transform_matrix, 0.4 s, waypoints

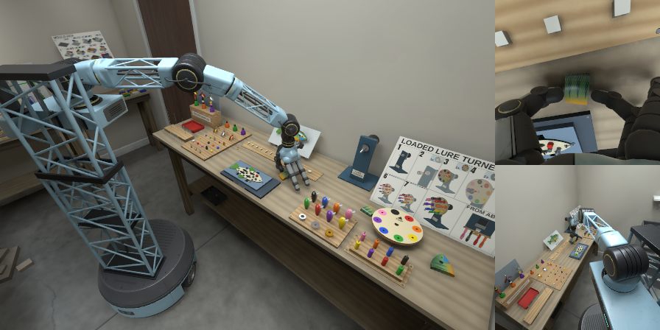R 181 -885 15, 0 0 -100, -76 -65 0, 45, tips 0 -35 158, 30 124 157, 0 33 160, -30 125 157. Base. Camera -779 -884 773, 79 16 -59, 17 -98 -4
matrix: 0.648 -0.762 0.002 0.181 -0.762 -0.648 0.003 -0.885 -0.001 -0.004 -1.000 0.015; gripper: 0.045; thumb: 0.000 -0.035 0.158; index: 0.030 0.124 0.157; middle: 0.000 0.033 0.160; ring: -0.030 0.125 0.157
base: 0.000 0.000 0.000

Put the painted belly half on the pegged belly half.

matrix: 0.648 -0.762 0.003 0.182 -0.762 -0.648 0.003 -0.885 -0.001 -0.004 -1.000 0.014; gripper: 0.039; thumb: 0.000 -0.032 0.158; index: 0.030 0.124 0.158; middle: 0.000 0.028 0.160
